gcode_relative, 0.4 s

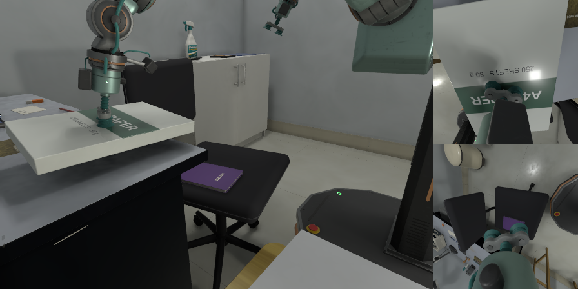R 458 17 950, 36 24 -90, -75 -50 -43, 40. L 428 739 782, 14 19 -97, 90 -43 4, 0. Camera -80 968 926, 62 -69 -37, -76 -65 -3

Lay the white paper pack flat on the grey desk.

T2 G91 G1 X9.8 Y39.1 Z-34.2 A-4.0 B3.6 C3.3 S0.0
